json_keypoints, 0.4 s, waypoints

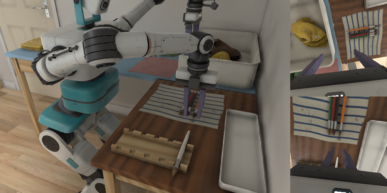R 526 -107 66, 1 0 -100, 100 -5 1, 36. L 446 250 188, 0 0 -100, -7 -100 0, 128. Base. Camera 594 -775 516, -30 81 -50, 94 34 -1
{"right": {"points": [524.7, -107.3, 185.6, 497.6, -105.5, 65.4, 553.6, -108.2, 65.8]}, "left": {"points": [445.7, 250.1, 308.1, 440.2, 176.0, 188.3, 451.0, 323.6, 187.9]}, "base": [0.0, 0.0, 0.000]}

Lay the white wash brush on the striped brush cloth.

{"right": {"points": [521.1, -259.5, 178.8, 493.0, -259.1, 58.9, 549.0, -260.9, 58.8]}, "left": {"points": [445.8, 249.8, 308.1, 440.3, 175.9, 188.2, 451.1, 323.5, 188.0]}}
